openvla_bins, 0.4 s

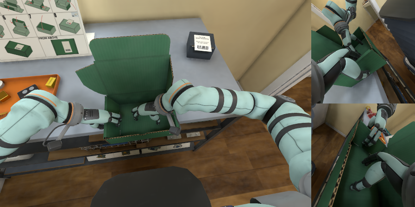R -32 61 508, -4 50 86, -97 -22 9, 69, tips 13 -2 104, 18 78 106, 3 80 105. L -159 79 474, 8 47 88, -95 30 -7, 27, tips 12 -27 103, 18 -66 105, 3 -68 104. Base. Head -8 50. Camera 1304, 2 -50 -86

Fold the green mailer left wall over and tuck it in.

128 128 128 128 128 128 213 128 128 128 128 128 128 128 128 128 130 130 132 128 128 128 42 129 127 128 128 128 128 128 128 128 128 128 128 128 128
